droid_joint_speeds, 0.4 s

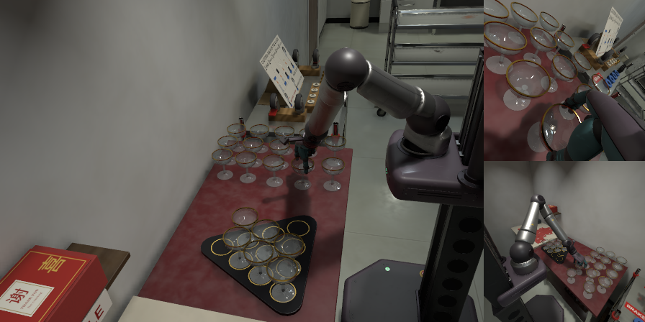R joints -38 55 -46 125 21 0 55, 437 -112 101, 0 0 -100, 42 -91 0, 75, tips 15 4 125, 24 95 126, 6 93 125, -10 40 63, -21 39 57. Torso joints 710. Base. Camera 242 1113 960, 28 -78 -56, -96 -27 -9

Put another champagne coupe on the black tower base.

[-0.25, -0.10, -0.16, 0.05, -0.01, 0.15, 0.00, 0.37, 0.000, 0.000, 0.000, 0.000, -0.002, 0.000, 0.000, 0.000, 0.000, 0.000, 0.000, -0.008, -0.001, 0.001, -0.005, 0.000, 0.000, 0.000, 0.000]
